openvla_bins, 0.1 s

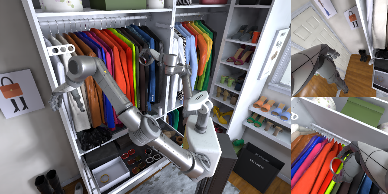R -19 -275 1189, -66 30 68, -44 -90 -3, 61, tips 12 10 134, 25 86 135, 6 88 135, -11 83 131. L -339 46 725, 0 86 52, 99 8 -14, 104, tips 9 10 133, 25 -112 135, 6 -113 135, -11 -113 131. Camera 1234, 0 -86 -52

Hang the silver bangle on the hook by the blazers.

143 109 133 137 130 143 114 128 128 128 128 128 128 128 128 128 128 128 128 128 128 128 128 128 128 255 128 128 128 128 128 128 128 128 128 128 128 128
